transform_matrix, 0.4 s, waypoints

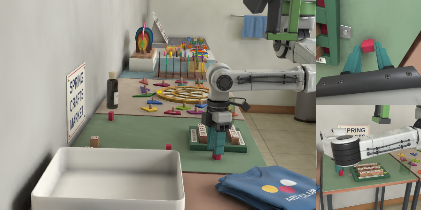R 619 354 35, 0 0 -100, -38 93 0, 35. Base. Camera 769 1767 508, 2 -97 -24, -100 -3 3
matrix: -0.926 -0.377 -0.002 0.619 -0.377 0.926 0.004 0.354 0.000 0.005 -1.000 0.035; gripper: 0.035
base: 0.000 0.000 0.000

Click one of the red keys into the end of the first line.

matrix: -0.926 -0.378 -0.001 0.619 -0.378 0.926 0.005 0.354 0.000 0.005 -1.000 0.030; gripper: 0.000
